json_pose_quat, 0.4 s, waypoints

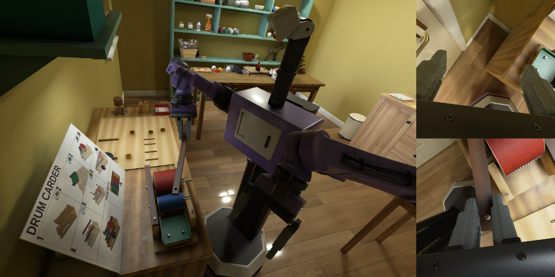R 366 -155 240, 16 35 -92, 74 -66 -13, 19. L 489 270 295, 50 1 -87, 3 -100 0, 94. Base. Camera 754 355 698, -58 -57 -58, -76 64 13
{"right": {"position": [0.366, -0.155, 0.240], "rotation": [0.134, -0.900, -0.388, -0.146], "gripper": 0.019}, "left": {"position": [0.489, 0.270, 0.295], "rotation": [0.003, -0.966, -0.015, -0.258], "gripper": 0.094}, "base": [0.000, 0.000, 0.000]}

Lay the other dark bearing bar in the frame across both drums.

{"right": {"position": [0.384, -0.157, 0.162], "rotation": [0.145, -0.807, -0.533, -0.207], "gripper": 0.011}}
